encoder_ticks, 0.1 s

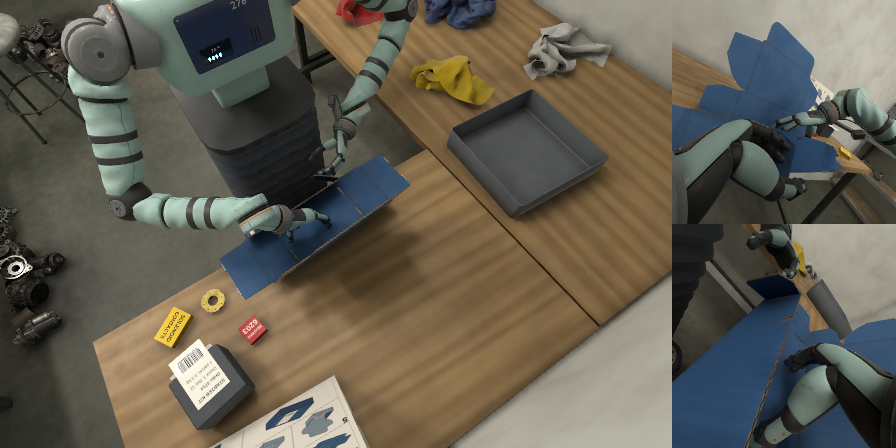R joints 25 29 -44 102 74 -73 -17, 373 -42 853, 10 1 -100, 11 99 2, 81, tips 14 -10 103, 18 89 104, 2 91 105. L joints 3 55 -65 116 56 20 43, 240 66 901, -5 -98 -20, -100 5 0, 35, tips 13 -17 105, 19 -70 106, 4 -60 105. Torso joints 339. Base. Camera 791 -159 1710, -41 19 -89, 53 84 -6
2338,2376,1551,3207,2895,1218,1858,81,14,-10,103,18,89,104,2,91,105,2084,2669,1308,3372,2685,2280,2533,35,13,-17,105,19,-70,106,4,-60,105,339,0,0,2048

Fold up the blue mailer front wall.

2332,2370,1546,3191,2887,1226,1848,81,21,-6,104,18,90,104,4,95,105,2219,2719,1247,3372,2683,2223,2615,36,13,-18,104,19,-71,106,4,-61,105,339,0,0,2048
